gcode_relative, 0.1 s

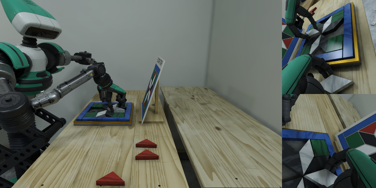R 525 -89 847, 2 -4 -100, 70 72 -1, 33, tips 15 23 124, 24 71 125, 7 72 125, -10 42 56, -22 42 51. L 418 105 819, 0 1 -100, -50 87 0, 43, tips 15 -18 124, 24 -76 125, 6 -76 126, -10 -40 66, -22 -39 60. Base. Camera 652 -926 1155, -1 96 -27, 100 1 0

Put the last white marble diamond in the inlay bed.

T1 G91 G1 X0.1 Y-0.7 Z-1.1 A0.0 B0.4 C-0.2 S18.4
T2 G91 G1 X0.0 Y0.0 Z0.0 A0.0 B0.0 C0.0 S43.4
